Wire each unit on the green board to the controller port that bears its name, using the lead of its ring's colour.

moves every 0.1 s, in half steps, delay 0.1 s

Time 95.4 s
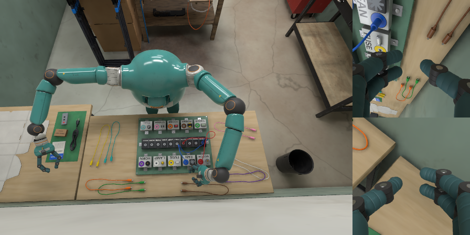C568 R318747273519558421426456450021t500480646i512519647m488518646e322697391 L519748265457590505525517405022t500520645i512481647m488481647e560672332

L498518488533434510500
L498518488535434512500
L498520488535434512500e506524492
L496520489537436511500e506526494
L496520489538438513500e502522493
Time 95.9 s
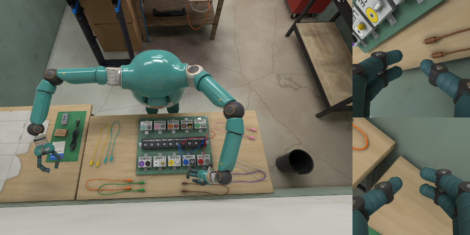C568 R318748273519558421425456450021t500480646i512519647m488518646e322697391 L517753262446584502571547448022t500520645i512481647m488481647e561678331

L496520489539440515500e497518492
L498524488540440514500e502526493
L498524488544440513500e504532492
L496524489545442515500
L494526489545442517500
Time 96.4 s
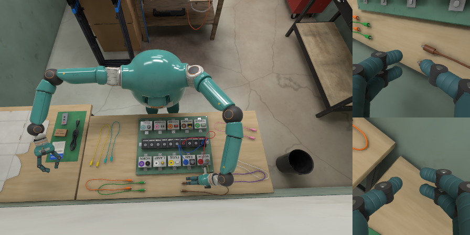C568 R318747273519558421426456450021t500480646i512519647m488518646e322697391 L516759259436577499576564515022t500520645i512481647m488481647e561685329

L494526489547444516500
L495528491547448516500
L493530492545450515500
L492528494540458512500
L491526497533468510500e501530496
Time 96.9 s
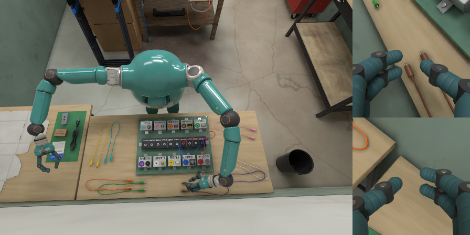C568 R318748273519558421426456450021t500480646i512519647m488518646e322697391 L514767256427568495544552573022t500520645i512481647m488481647e560693326

L489532497523478507500
L489534499512486504500
L491520499505494503500
hold
L500500500
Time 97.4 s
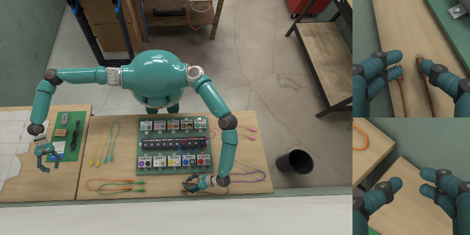C568 R318747273519558421426456450021t500480646i512519647m488518646e322697391 L512773256424565494529542586022t500520645i512481647m488481647e559700325

hold
L501504502
L497520505500502500500
L497536509500504500500
L498540507
L499534503500502500500
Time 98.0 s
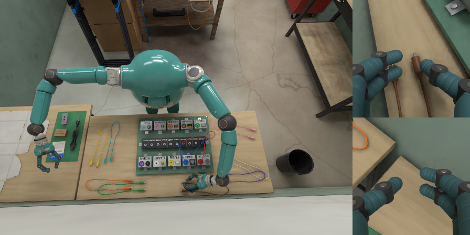C568 R318747273519558421425456450021t500480646i512519647m488518646e322697391 L511776256424565495530542586022t500520645i512481647m488481647e559702325

L501528502
L501522502
L502522499t500498501i500505500m500504500
Lt500499502m500505500
Lt500500502i500505500m500505500
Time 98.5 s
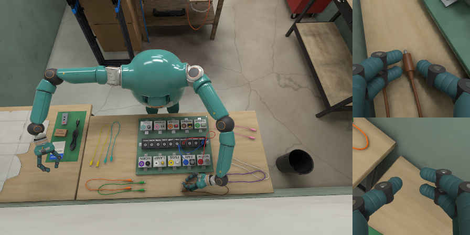C568 R318747274519558421425456450021t500480646i512519647m488518646e322697391 L511782258423564497531542585016t500514643i512482647m488482647e558707324

Lt500501503i500505500m500505500
Lt500506503i500505500m500501500
Li500505500
L499512498i500506500
Li500506500
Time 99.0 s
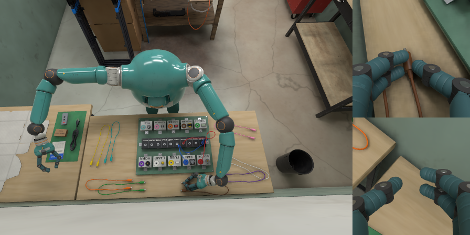C568 R318747273519558421426456450021t500480646i512519647m488518646e322697391 L511783258424564496531542585006t500509643i512490647m488484647e558707324

Lt500501501i500503498m500505498
Lt500493498i500509496m500511496
Lt500485493i500514492m500517493
Lt500484492i500514493m500520492
L500506500i500511494m500521491
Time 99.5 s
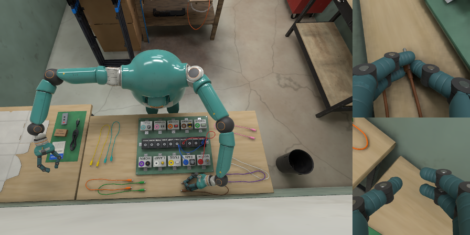C568 R318747273519558421425456450021t500480646i512519647m488518646e322697391 L511783257424564496531542585000t500507642i512498644m488485647e558707324

L500486500
L500464500
L500448500t500488495i500507497m500519492
L501450502t500494498i500502499m500514495
L501470502t500497499i500499500m500511496
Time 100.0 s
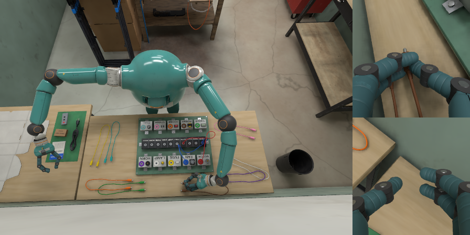C568 R318747273519558421425456450021t500480646i512519647m488518646e322697391 L511776257424565496532542585000t500507642i512500643m488486647e559702325

hold
Li500501500
hold
L503502501
L513510508
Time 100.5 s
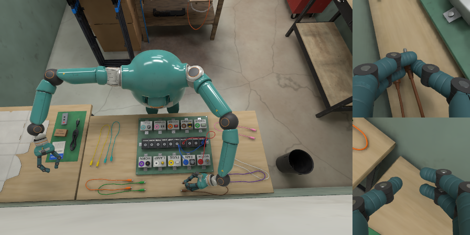C568 R318747273519558421425456450021t500480646i512519647m488518646e322697391 L511773258424565496532542585000t500508643i512499644m488486647e560699325

L523520518
L526526521
L520526517
L511526509
L503524503t500496499m500509497
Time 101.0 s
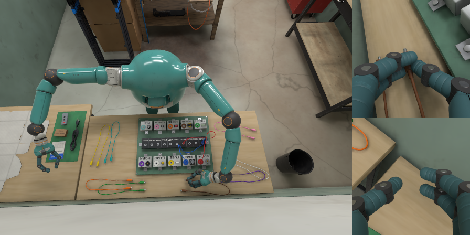C568 R318747273519558421426456450021t500480646i512519647m488518646e322697391 L517778262424565496532542585000t500508643i512499644m488486647e564700328

L500516500t500499500i500501500m500503499
Lt500501500i500499500m500499500
L500500500t500502500i500497500m500498500
Lt500503500i500496500m500497500
Lt500504499i500495500m500496499
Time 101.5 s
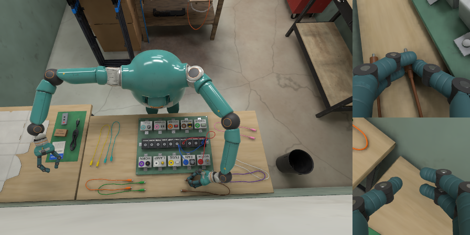C568 R318747273519558421426456450021t500480646i512519647m488518646e322697391 L517781262424565496532542585002t500510644i512498644m488484647e564703327

Lt500506501i500487502
Lt500506502i500487502m500498500
Lt500505502
Lt500504501i500494501
hold
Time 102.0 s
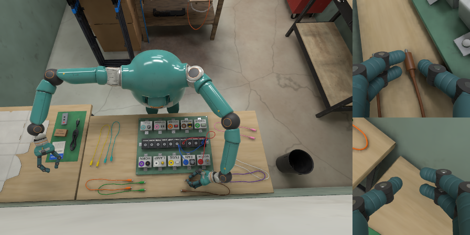C568 R318747273519558421426456450021t500480646i512519647m488518646e322697391 L517781262424565496532542585018t500517645i512484646m488481647e564703327

L500508500
L500514500t500496500i500504500m500505499
L500512500i500505500m500506499
Lt500497501m500506500
Lt500497501i500505500m500505500
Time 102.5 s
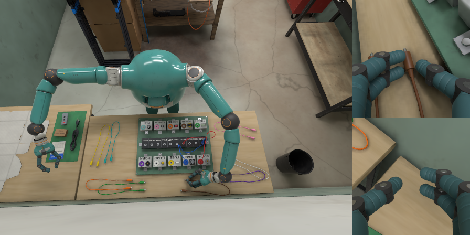C568 R318747273519558421426456450021t500480646i512519647m488518646e322697391 L517782262424565496532542585012t500514644i512486647m488485646e564704327

Lt500497501i500505500m500505500
Lt500497501i500505500m500500499
Lt500501501i500505500m500499500
Li500505500
Lt500497499i500502499m500504499
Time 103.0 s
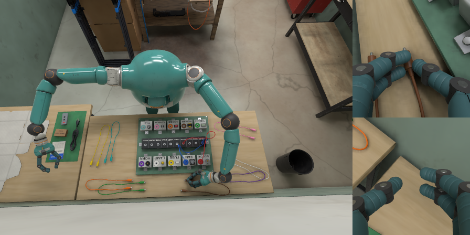C568 R318747273519558421426456450021t500480646i512519647m488518646e322697391 L517782262424565496532542585004t500510645i512492647m488485647e564704327

Lt500489495i500508496m500511496
Lt500481490i500513493m500517493
Lm500518492
L500500500t500490496i500505498m500514495
L500482500t500497499i500499500m500510496
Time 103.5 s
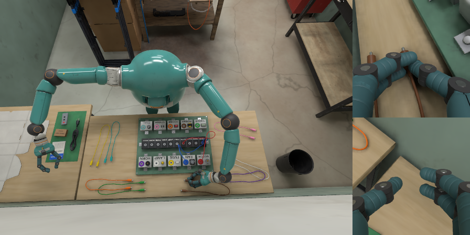C568 R318747273519558421426456450021t500480646i512519647m488518646e322697391 L517782262424565496532542585000t500505643i512499644m488486647e564704327

L501462502t500501500i500497501m500507497
L501450502t500499500i500499501m500502500e506458506
L498454501t500498499i500501500
L499472498t500496499i500502500m500501501
L500492500t500496498i500503499m500502499
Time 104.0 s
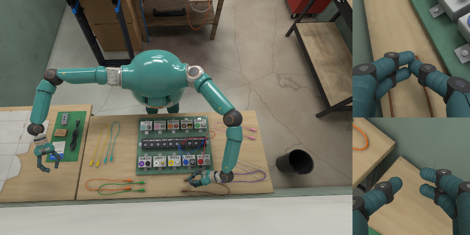C568 R318747273519558421425456450021t500480646i512519647m488518646e322697391 L517772262424565496532542585000t500505643i512496645m488493645e565697328

Lt500495498i500504499m500503499
Lt500494497i500505498m500504498
Lm500503499
Lt500499499i500500499m500499500
Lt500509501i500492500m500492501
Lt500515502i500486501m500488502
Lt500515503i500486502m500489502
hold
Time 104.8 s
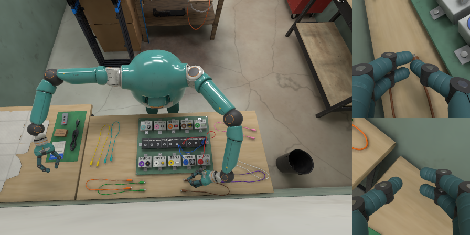C568 R318747273519558421425456450021t500480646i512519647m488518646e322697391 L517772262424565496532542585004t500510644i512491645m488488645e565696329

Lt500504501
hold
hold
hold
L494516500500494500500
L490532501500488500500
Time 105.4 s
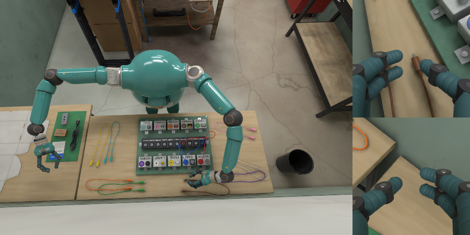C568 R318747273519558421426456450021t500480646i512519647m488518646e322697391 L517772262424565496532542585021t500519646i512481647m488482647e565696329

L490540501500488500500
L494536500500492500500
L496530501500496500500
L498524501
L500522500t500501500
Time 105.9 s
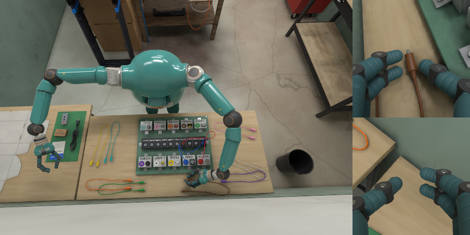C568 R318747273519558421426456450021t500480646i512519647m488518646e322697391 L514781262424565490524542587020t500518645i512481647m488482647e566700329

L500526500t500497501i500504500m500505500
L501524497t500498501i500505500
Lt500499502i500505500m500505500
Lt500505502i500505500
Li500505500m500501500
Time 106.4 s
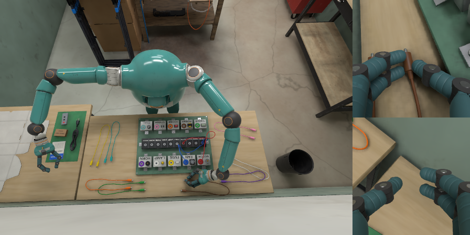C568 R318748273519558421426456450021t500480646i512519647m488518646e322697391 L514782262424565491525542588007t500509643i512486647m488485647e565701328

Li500505500m500501499
Li500506499
Li500506499
Lt500505503i500501500
Lt500496499i500506497m500508497
